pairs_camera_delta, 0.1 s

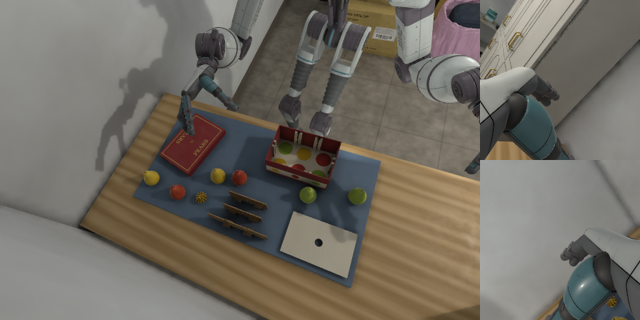R -82 -124 784, 50 85 -17, -86 48 -16, 119, tips 21 -14 152, 30 130 154, 6 130 155. L 602 41 598, -40 91 -9, -85 -33 41, 119, tips 21 13 152, 30 -130 154, 6 -130 154. Base. Camera 965, -13 -43 -89

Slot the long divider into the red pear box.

R: position x=-2 y=+0 z=+1 rotation rx=+0.0 ry=+0.1 rz=-0.1 | L: position x=-2 y=+0 z=+0 rotation rx=-0.1 ry=+0.1 rz=-0.1 | base forward=-4 left=+10 turn_left=+0.7
